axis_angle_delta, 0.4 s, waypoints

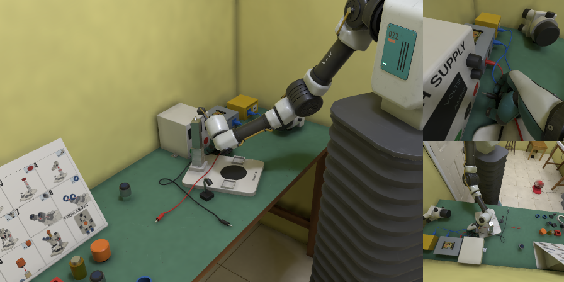R 299 -602 719, 30 -37 -88, -90 -41 -13, 8, tips 18 31 106, 18 63 108, 6 44 75, -10 40 66, -22 39 59. Base. Camera 757 680 1570, -28 -81 -51, -94 35 -4

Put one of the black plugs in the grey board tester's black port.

position: 0.0 0.1 -0.2; rotation: 0.93 0.35 0.15 6.8; thumb: 0.0 0.0 0.0; index: 0.0 0.0 -0.1; middle: 0.0 0.0 0.0; ring: 0.0 0.0 -0.1; little: 0.0 0.0 0.0
base: 0.0 0.0 0.0
